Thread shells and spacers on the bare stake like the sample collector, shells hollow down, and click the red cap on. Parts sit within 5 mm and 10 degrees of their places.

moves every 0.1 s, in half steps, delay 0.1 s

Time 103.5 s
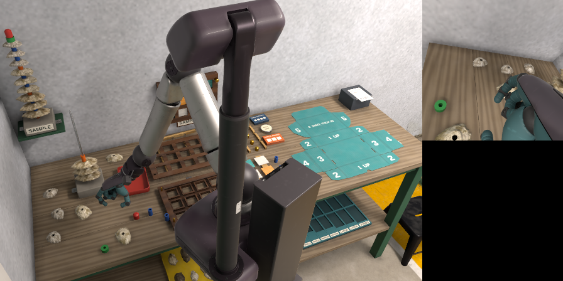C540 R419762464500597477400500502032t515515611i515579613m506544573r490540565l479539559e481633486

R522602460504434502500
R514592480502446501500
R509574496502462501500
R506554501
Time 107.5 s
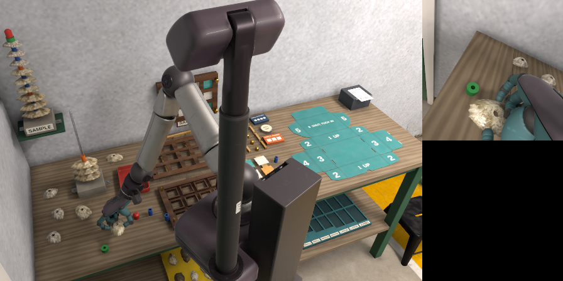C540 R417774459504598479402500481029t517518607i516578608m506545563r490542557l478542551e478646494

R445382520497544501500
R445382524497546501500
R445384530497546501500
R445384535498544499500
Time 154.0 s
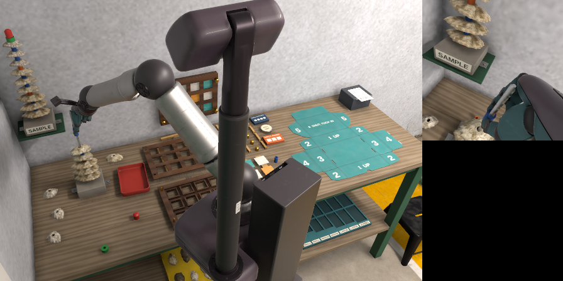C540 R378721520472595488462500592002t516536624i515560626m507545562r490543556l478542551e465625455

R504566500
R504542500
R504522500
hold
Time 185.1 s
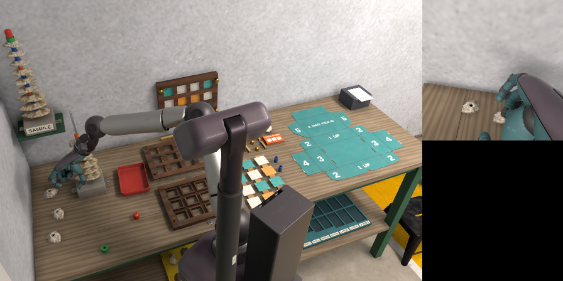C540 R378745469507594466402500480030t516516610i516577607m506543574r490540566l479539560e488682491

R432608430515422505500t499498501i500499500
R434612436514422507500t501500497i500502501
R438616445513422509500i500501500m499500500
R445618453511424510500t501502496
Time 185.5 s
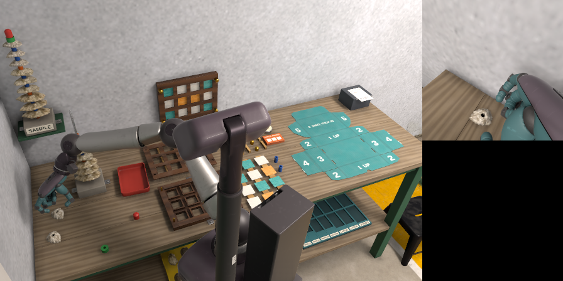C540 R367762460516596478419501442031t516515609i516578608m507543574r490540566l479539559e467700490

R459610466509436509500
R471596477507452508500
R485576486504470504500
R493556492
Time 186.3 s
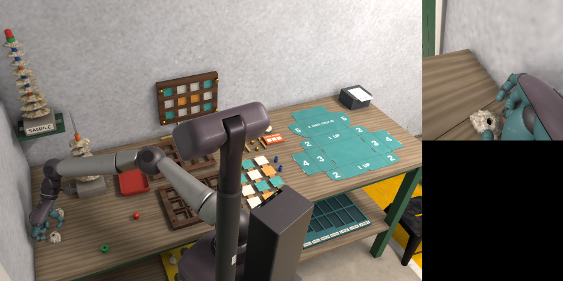C540 R361783455518598488442501419030t516516607i516578607m506543574r490540566l479539559e452718483

hold
R503522504505500498500
R503544504509502496500
R503552504
R501540503506502496500t500501500e492524494
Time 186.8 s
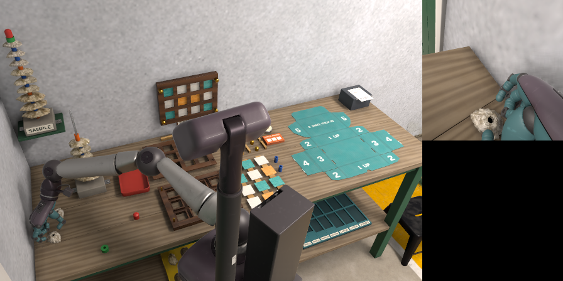C540 R361787456519598490441503419030t516516607i516578607m506543574r490540566l479539559e451720482

R502522501t500503500i500497500m500500499r500500499
R502512501m501500500r501500500
R503506499t500503499i500497499
Rt500506499i501494499m500500497r500500497l500500498
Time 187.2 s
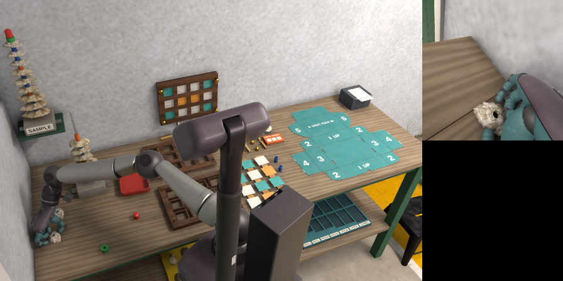C540 R361791456520598492441505420026t516518607i516576607m506543573r490540566l479539559e451722482

R504506500t500510498i501492498l500500497
R503506499t500511498i501491498m500500497
Rt501512497i502490498m500500497r500500497l501501498
Rm500500497l501501498
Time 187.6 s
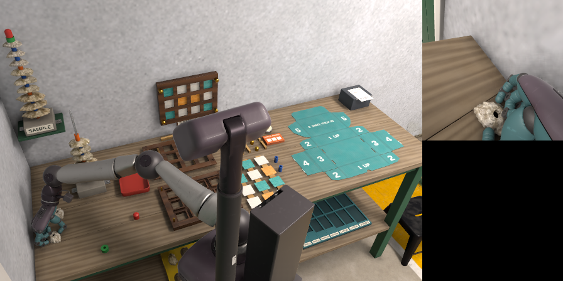C540 R361791456520598492441505420025t516519607i516575606m506544570r490540563l479539556e451722482

R504506500i501490498m500500497r500500497l501501498
Rm500500497r500500497l500500498
hold
Rm500500497r500501497l500500498
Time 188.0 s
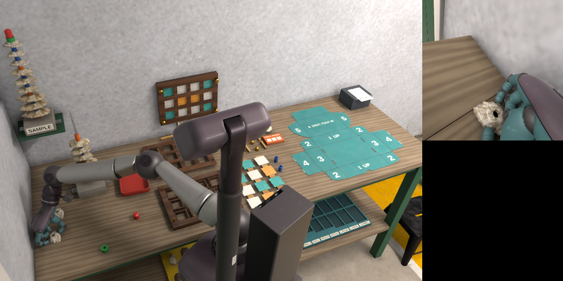C540 R361791456520598492441505420025t517519607i517575607m506544566r490540559l479540554e451722482

hold
hold
R504484500495504502500m500501499r500501499l500501499
R507460504491510504500
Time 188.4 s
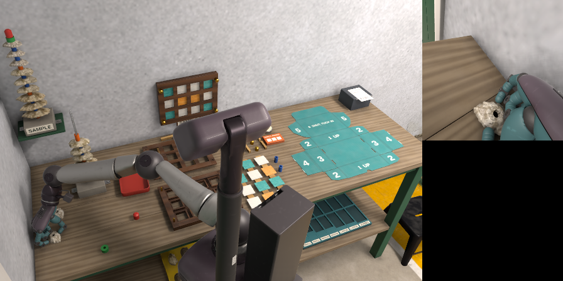C540 R361791456520598492441505420025t517519607i516575607m506544563r490541557l479541552e451722482

R510426507490526506500
R513394511494540504500i502489496r499502499l500501499
R517376515497552501500
R521368520498558499500
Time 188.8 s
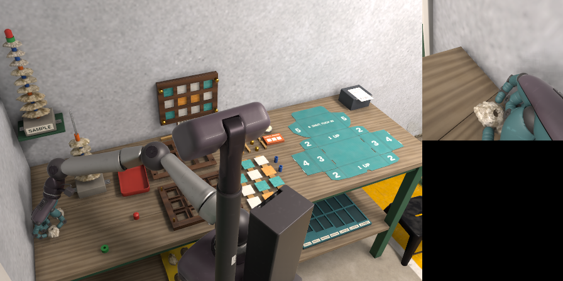C540 R362778457515598485428501431025t517520607i516575608m506545563r490543556l478542551e458712487

R526366524498562499500e581382516
R530366530496562500500
R532366534496562500500
R532368538496562500500
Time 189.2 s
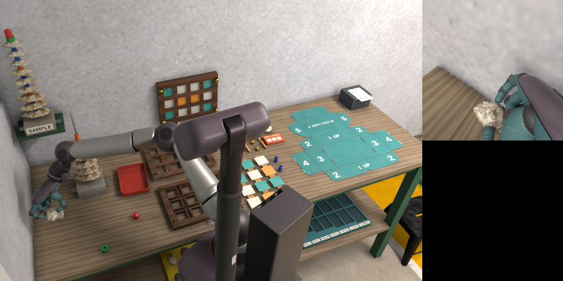C540 R365758461510597479409500457025t517520607i517575608m506545563r490543556l478542551e471693489

R532370543498564499500
R533372546498564499500
R535374551498562499500
R535376555497562501500
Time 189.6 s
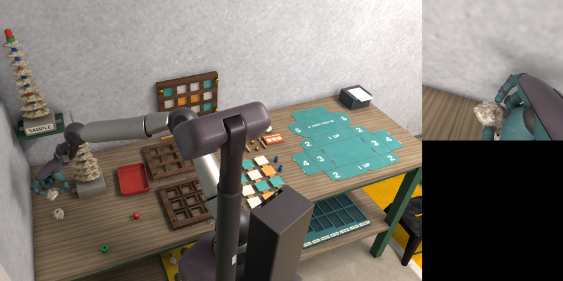C540 R369738468503597476401500490025t517520607i517575608m506545563r490543556l478542551e483676483

R534378562497562501500
R533378563497562501500
R532382570497562501500
R531384573497562501500
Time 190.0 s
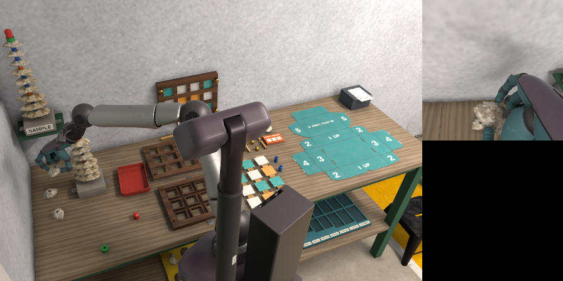C540 R374720477494597475403500523025t517520607i517575608m506545563r490543556l478542551e492665473

R531388578497564501500
R528390583497564501500
R525394589497564501500
R523400594499562502500e491494478
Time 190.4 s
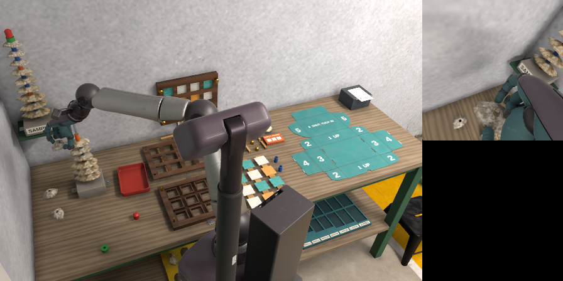C540 R377703490486596477416500554025t517520607i517575608m506545563r490543556l478542551e495659465

R519410601499562502500e478504491
R514420607499562502500
R508442614499562502500
R502466613499558502500
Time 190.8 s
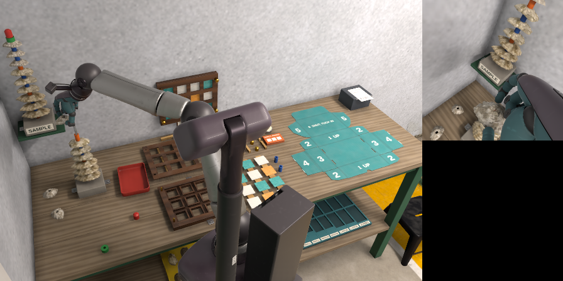C540 R379690506478596482438501578025t517520607i517575608m506545563r490543556l478542551e491661464

R499500596499550502500
R498526571499540502500
R499540542
R501538521502514501500
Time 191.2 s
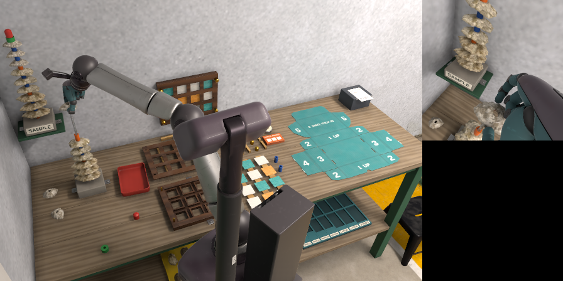C540 R378692519474596487458501591025t517520607i517575608m506545563r490543556l478542551e485664466

R503528508
hold
hold
hold
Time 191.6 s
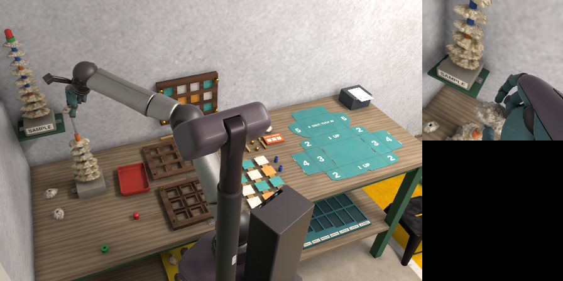C540 R378696520473596488460500592025t517520607i517575608m506545563r490543556l478542551e485664465

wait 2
R503498499
R501498498
R501500498
R501504498
R503506499
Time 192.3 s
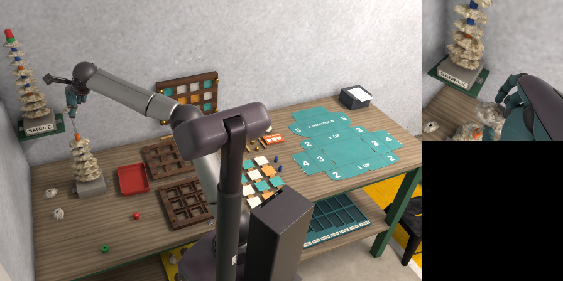C540 R378696520473596488460500592025t517520607i517575608m506545563r490543556l478542551e485664465

R503510499
R503510499
R504510502
R504508502
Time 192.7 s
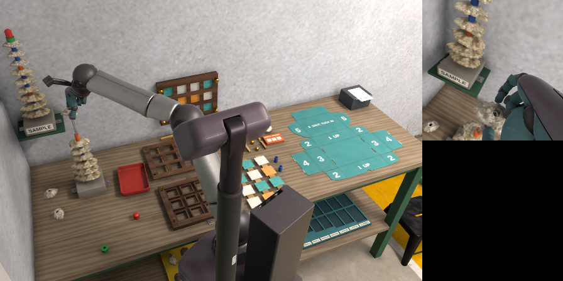C540 R377698520473596488460500592025t517520607i517575608m506545563r490543556l478542551e485664465

hold
hold
hold
hold
R503532499
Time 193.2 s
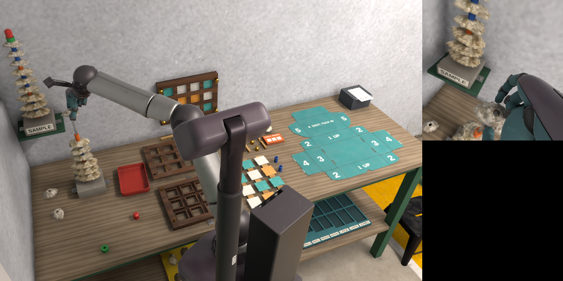C540 R377699520473596488460500592025t517520607i517575608m506545563r490543556l478542551e485664465

R503566499
R503598499
R504606500
R505600498
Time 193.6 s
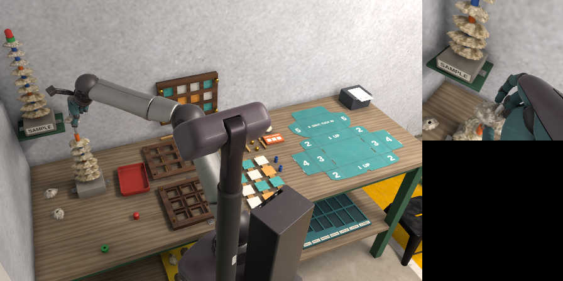C540 R377711520473596488460500592025t517520607i517575608m506545563r490543556l478542551e486663465

R505584498
R504562497
R503540499e499506511
R503522499e499506511
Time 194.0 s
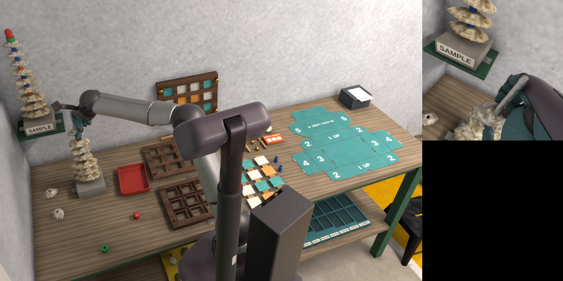C540 R377722520473596488460500592025t517520607i517575608m506545563r490543556l478542551e486664466

Re500504509
hold
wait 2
Rt500510499i501490498
Rt501505506i500497508m500500501
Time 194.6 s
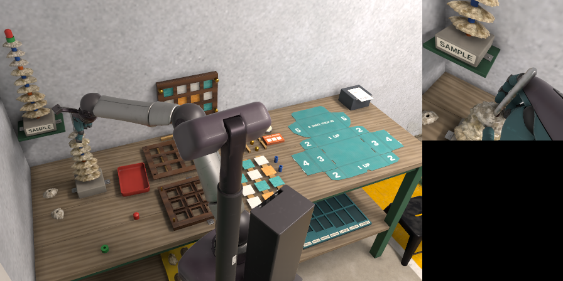C540 R377724520473596488460500592025t517520607i517575608m506545563r490543556l478542551e486664467

Rt501493515i498514517m500499505r500499502l500499501
Rt495477516i497532513m500500506r500498506
Rt494472510i499528506m500500506r500499506l501497505
Rt501477502m500500506r500499504l501498504
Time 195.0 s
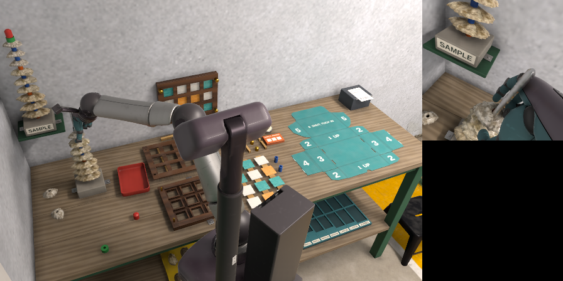C540 R378723520473596488460500592050t515506624i514599625m506544568r490541559l478541552e486664467

Rt502487498m500500505r500500502l501499504
Ri501501500m500500504r500500502
Rm500500502r500500502l500500502
Rr500500502l500500502
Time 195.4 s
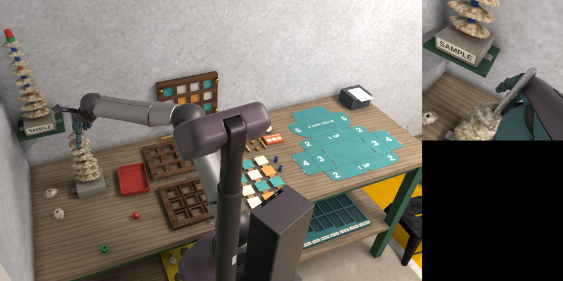C540 R378723520473596488460500592071t516489623i515606623m506544574r490541563l479539556e486664467

Rr500500502
R518494504l501500502
R538490510r500499501
R572488513r500499501
R604488516t500504501i500496501
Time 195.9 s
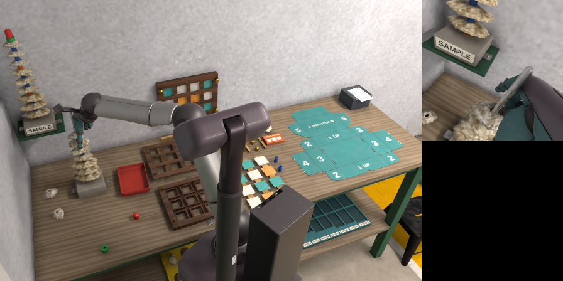C540 R380723521473596488460500592072t515488623i515606624m506544574r490540566l479539559e489662466

R630496513t500518502i500482502
R646504512
R652512509t500514500i500487500
R655516508t500510500i500489500
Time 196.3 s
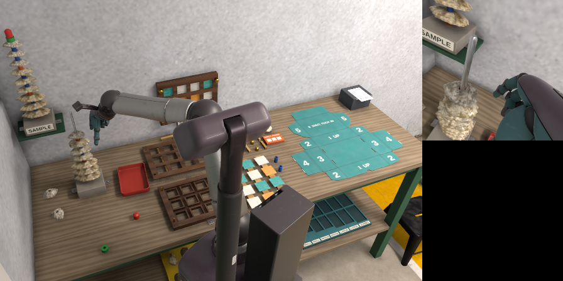C540 R399722523473596488460500592048t515504625i515589626m506544574r490540566l479539559e504655460

R653520507t500513500i500488500
R654522505t500513500i500488500
R653526507t500511500i500488500
R653528507500502500500t500509500i500495500
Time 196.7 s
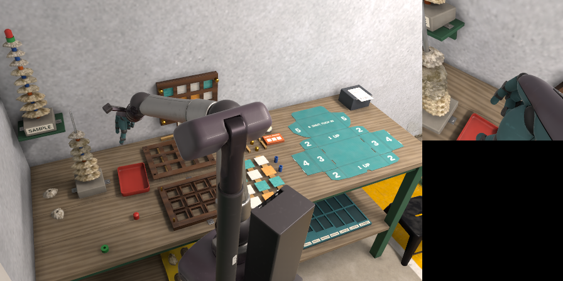C540 R422726524473596488460500592027t515518625i515576625m506544574r490540566l479539559e516651449

R652530509t500502500i500495500
R652532509t500503500
R651532511t500502499i500494499m500500499
R650534512t500501500i500499500m500499500
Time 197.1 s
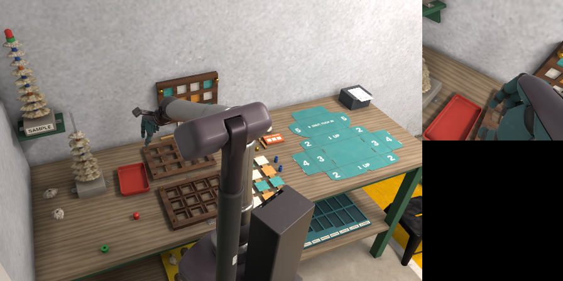C540 R445730525473595489461500592019t515523625i515569626m506544574r490540566l479539559e521649439

R649534514t500501500m500499500
R648536516m500500501
R649536519500500500500
R649536520
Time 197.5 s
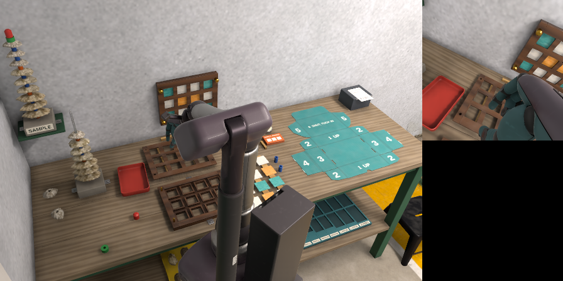C540 R468736528473595488461500592017t515525625i516569626m506543574r490540566l479539559e521649434

R648538522
R648540522
R649540525500500500500e538506541
R647540528
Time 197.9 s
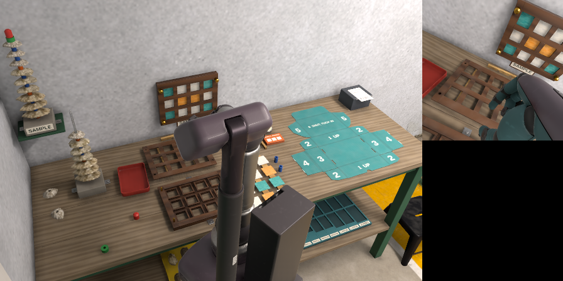C540 R490742531472595488461500592017t515525625i516569626m506543575r490540566l479539559e524649438

R646540530
R645542532
R644544534
R642546537
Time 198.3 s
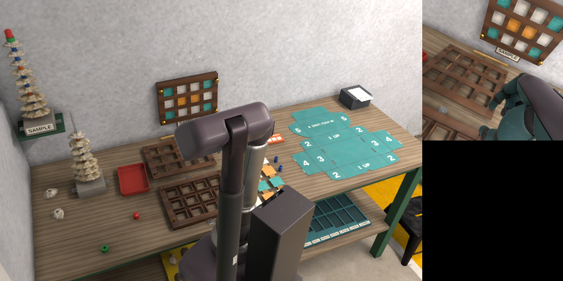C540 R512748536472595488461500592017t515525625i516569626m506543575r490540566l479539559e533651446

R641546539
R640548543500502500500
R639548545
R638550546
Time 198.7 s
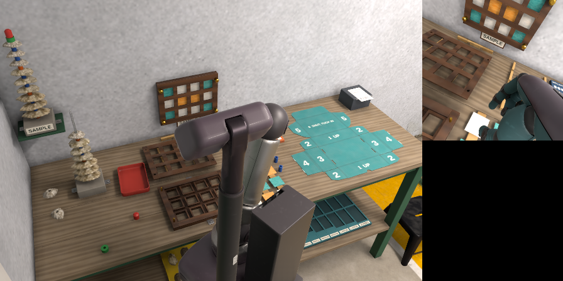C540 R534755542472595488462500592017t515525625i516569626m506543575r490540566l479539559e545656456

R636550550
R632552553
R626556556
R622558556
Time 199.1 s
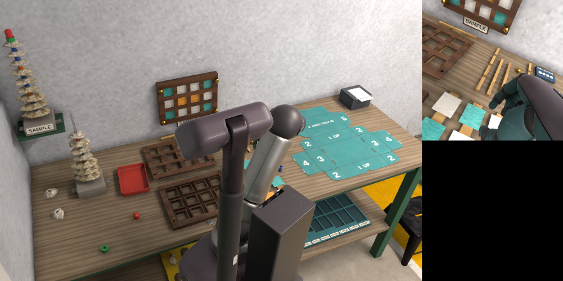C540 R555763550471595488462500592017t515525625i516569626m506543575r490540566l479539559e557666466

R604556552500500500500
R583552544
R558546531
R537538521
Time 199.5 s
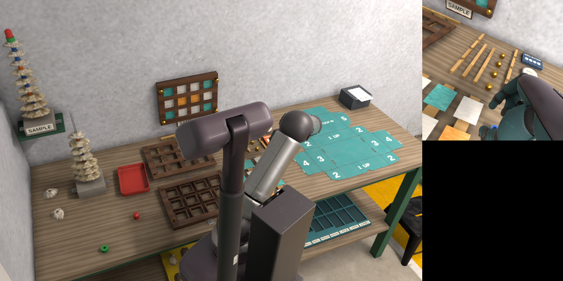C540 R571772558471595488462500592017t515525625i516569626m506543575r490540566l479539559e566677475

R520528510
hold
R502506501
hold
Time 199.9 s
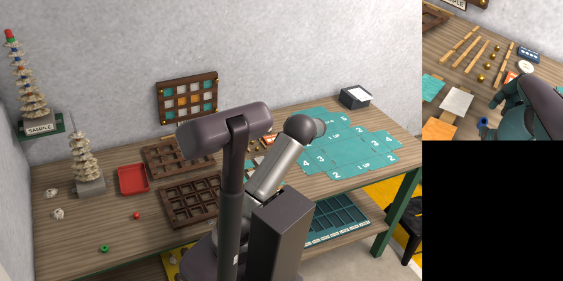C540 R574776560471595488462500592017t515525625i516569626m506543575r490540566l479539559e568680477

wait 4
R496498498
R495498497
hold
hold
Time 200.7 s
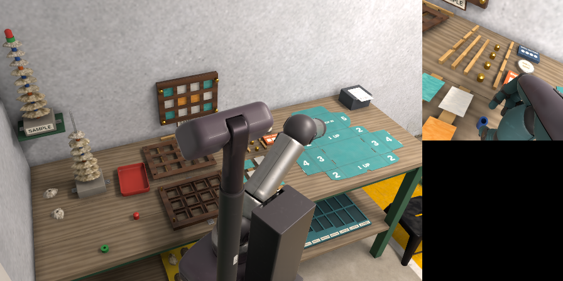C540 R574776560471595488462500592017t515525625i516569626m506543575r490540566l479539559e568680477

hold
hold
R497520496
R496538496t500502500i500499500
R496546496t500506499i500495499m500500499r500500499
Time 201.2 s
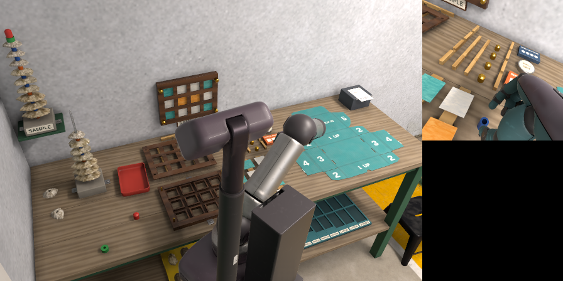C540 R574777560471595488462500592017t515525625i516569626m506543575r490540566l479539559e569681477

R497540496t500501500i500499500r500501500
R499526497i499500500r500501500
Rr500500501
hold
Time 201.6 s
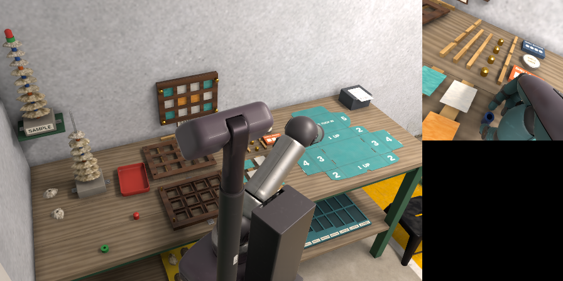C540 R573783560471595488462500592014t515527624i515567625m506543574r490541566l479539559e570683478

Rt499505500i500495500m500500501
hold
Rt500506500i501495500
Rt500505500i500495500
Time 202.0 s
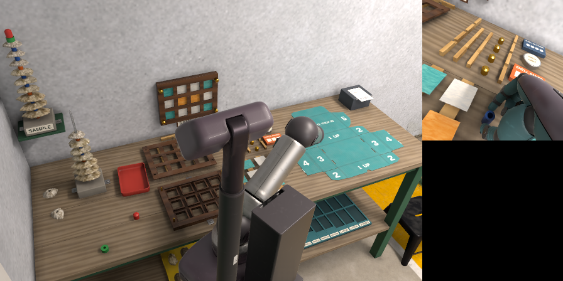C540 R573784560471595488462500592008t515530625i515563625m506543574r490540567l479539559e570683478

Rt500505500i500495500
Rt500505500i500495500
Rt501503499i501496499m500500499r500500499
Rt501508497i501491497m500500498r500500498l500500499
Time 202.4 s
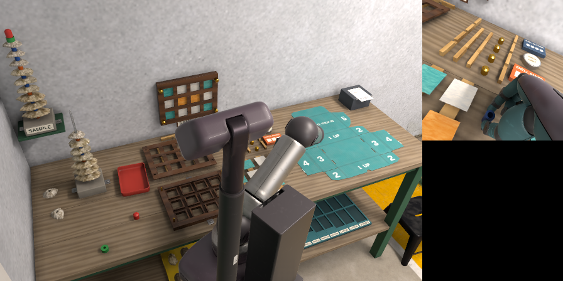C540 R573783560471595488462500592003t515534625i515560626m506543575r490540566l479539559e570683478

Rt501513495i502486495m500500497r500500497l500500497
Rt501515495m500500497r500500497
Rt501515495i502486495m500500497r500500497
Rm500500497r500500497l501501498
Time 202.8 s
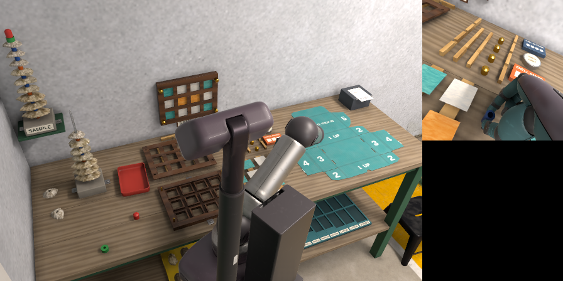C540 R573784560471595488462500592002t515535624i516559626m507544572r490540563l479539557e570683478

Rm500500497r500500497l501501498
Rm500500497r500500497l501501498
Rm500500497r500501497l500500498
hold
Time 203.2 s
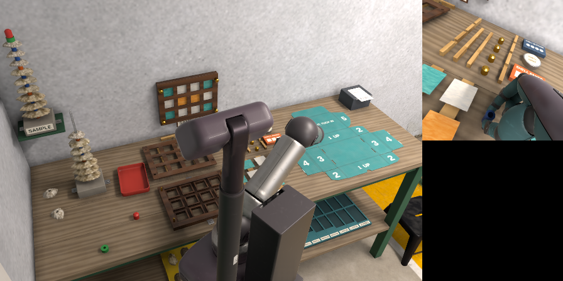C540 R573784560471595488462500592002t515535624i516559626m507544568r490540560l479540554e570683478

Rm500500497r500501497l500500498
R496496498
R490480497
R477460497m500501498r500501499l500501499
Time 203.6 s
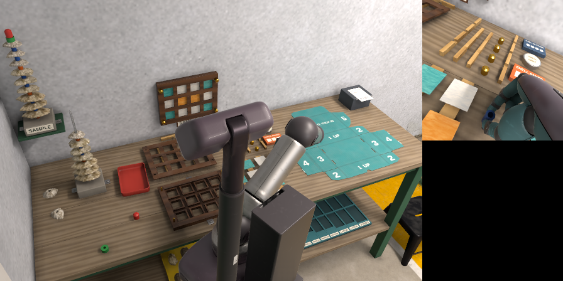C540 R573783560471595488462500592002t515535624i516559626m507544565r490541557l479540552e570683478

R449438495
R419426491
R392422489r499501499
R376424485
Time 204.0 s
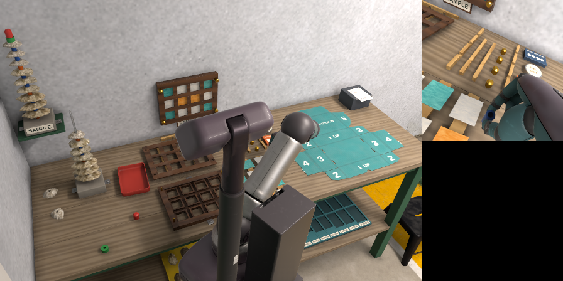C540 R563773559471595488462500593002t515535624i516559626m507545563r490542556l478541551e564674474

R368428483
R364432481
R360434481
R360434480
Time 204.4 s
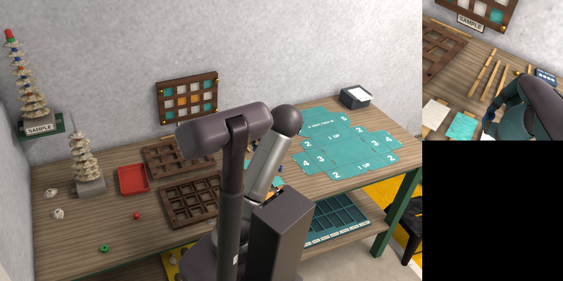C540 R543763557471595488462500592002t515535624i516559626m507545563r490543556l478541551e552664469

R359436479
R360436477
R360438477
R360438475
